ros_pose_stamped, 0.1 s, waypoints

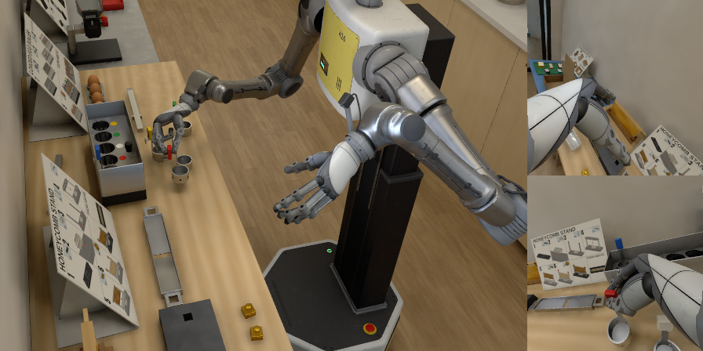R 558 -123 152, 14 75 -65, 98 -18 0, 7, tips 16 37 134, 25 61 136, 7 61 135, -11 44 63. L 427 478 495, 74 -36 -56, -41 -91 5, 104, tips 9 10 133, 25 -112 135, 6 -113 135, -11 -113 131. Base. Camera 770 1286 1267, -26 -71 -65, -95 30 6
right_pose: {position: {x: 0.5582, y: -0.1226, z: 0.1521}, orientation: {x: -0.697, y: -0.580, z: -0.324, w: 0.269}}
right_gripper: {position: 0.0073}
right_thumb: {thumb_x: 0.0164, thumb_y: 0.0373, thumb_z: 0.1342}
right_index: {index_x: 0.0253, index_y: 0.0609, index_z: 0.1355}
right_middle: {middle_x: 0.0072, middle_y: 0.0607, middle_z: 0.1355}
right_ring: {ring_x: -0.0108, ring_y: 0.0443, ring_z: 0.0632}
left_pose: {position: {x: 0.4274, y: 0.4780, z: 0.4945}, orientation: {x: 0.866, y: -0.174, z: 0.453, w: 0.118}}
left_gripper: {position: 0.1037}
left_thumb: {thumb_x: 0.0088, thumb_y: 0.0099, thumb_z: 0.1331}
left_index: {index_x: 0.0249, index_y: -0.1125, index_z: 0.1348}
left_middle: {middle_x: 0.0065, middle_y: -0.1125, middle_z: 0.1353}
left_ring: {ring_x: -0.0114, ring_y: -0.1132, ring_z: 0.1313}
base: {forward: 0.0000, left: 0.0000, turn_left: 0.000}

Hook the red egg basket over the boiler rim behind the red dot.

right_pose: {position: {x: 0.5637, y: -0.1248, z: 0.1852}, orientation: {x: -0.695, y: -0.581, z: -0.323, w: 0.273}}
right_gripper: {position: 0.0000}
right_thumb: {thumb_x: 0.0172, thumb_y: 0.0506, thumb_z: 0.1298}
right_index: {index_x: 0.0240, index_y: 0.0547, index_z: 0.1330}
right_middle: {middle_x: 0.0060, middle_y: 0.0541, middle_z: 0.1319}
right_ring: {ring_x: -0.0108, ring_y: 0.0449, ring_z: 0.0612}
left_pose: {position: {x: 0.4279, y: 0.4780, z: 0.4943}, orientation: {x: 0.866, y: -0.174, z: 0.453, w: 0.118}}
base: {forward: -0.0003, left: 0.0004, turn_left: 0.000}
